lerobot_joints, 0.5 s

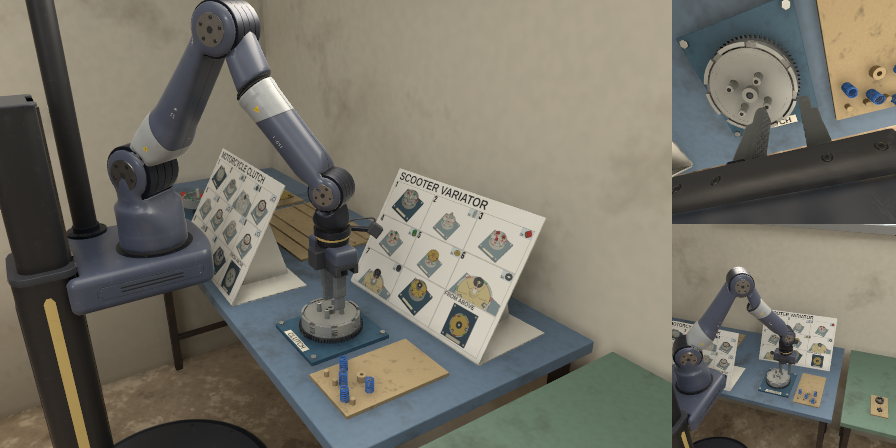R joints 54 46 94 0 41 -54, 312 -352 106, -1 1 -100, -1 -100 -1, 34. Torso joints 574. Base. Camera -159 -1182 639, 47 80 -37, 86 -51 -2
{"j1.pos": 54.5, "j2.pos": 45.6, "j3.pos": 93.9, "j4.pos": 0.0, "j5.pos": 41.0, "j6.pos": -53.7, "grip.pos": 31, "t1.pos": 573.5, "forward.pos": 0.0, "left.pos": 0.0, "turn_left.pos": 0.0}

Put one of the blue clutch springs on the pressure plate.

{"j1.pos": 63.0, "j2.pos": 54.1, "j3.pos": 81.9, "j4.pos": -0.3, "j5.pos": 44.2, "j6.pos": -62.5, "grip.pos": 31, "t1.pos": 573.6, "forward.pos": 0.1, "left.pos": 0.1, "turn_left.pos": 0.0}
